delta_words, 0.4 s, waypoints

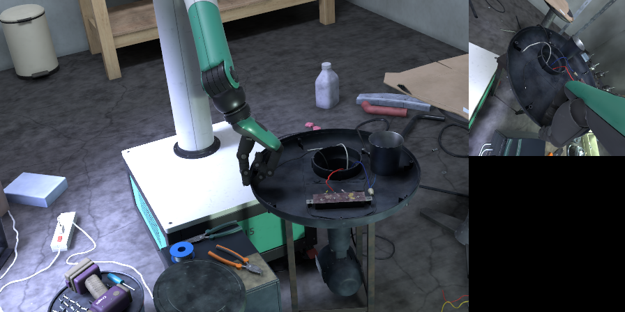R -38 828 1283, -27 94 -21, 96 27 -3, 0, tips 23 39 154, 27 61 153, 9 56 79. Camera 1303, -5 51 86, 99 11 0

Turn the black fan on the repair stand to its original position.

R right 17 down 3 near 12 tipnear 1 ccw 4t502533488i502479490m500499501
